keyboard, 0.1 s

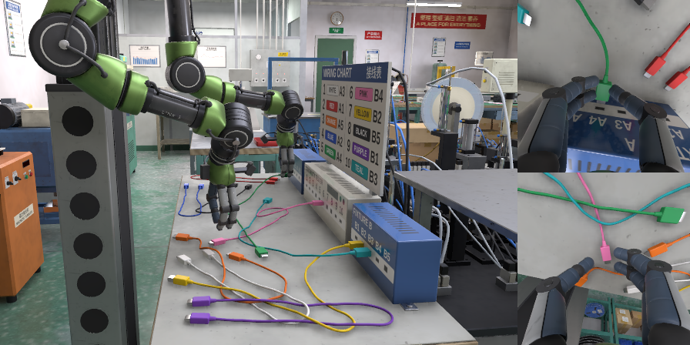R -87 326 965, -1 100 0, 49 0 -87, 28, tips 0 -23 145, 12 22 147, -12 22 147. L 90 322 1458, 1 100 -7, -18 7 98, 15, tips 0 16 144, 12 -15 146, -12 -17 146. Base. Camera 383, 0 22 98, 100 0 0

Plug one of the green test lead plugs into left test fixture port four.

L> d3 x14
